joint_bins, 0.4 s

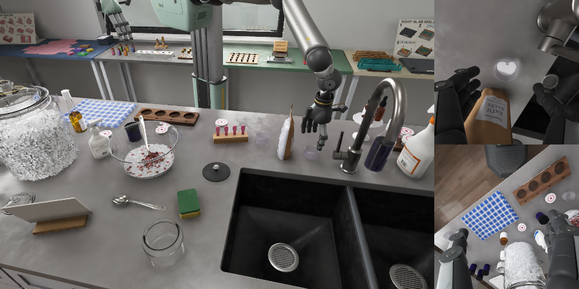R joints 130 18 -104 117 -71 33 100, 411 -30 1296, 0 0 -100, 0 100 0, 126, tips 0 -75 145, 23 74 147, 0 74 147, -23 74 147. L joints 16 96 -71 53 -46 34 -70, 169 836 1008, -2 -1 -100, 69 73 -2, 88, tips 0 54 145, 23 -52 147, 0 -52 147, -23 -52 147. Torso joints 930. Base. Camera 987 1105 1597, -57 -54 -62, -67 74 -3

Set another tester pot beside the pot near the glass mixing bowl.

128 128 128 128 128 128 128 255 128 128 128 128 128 128 128 128 128 128 128 128 125 119 127 119 132 129 129 156 128 123 127 128 131 128 128 132 128 128 133 128 128 128 128 128
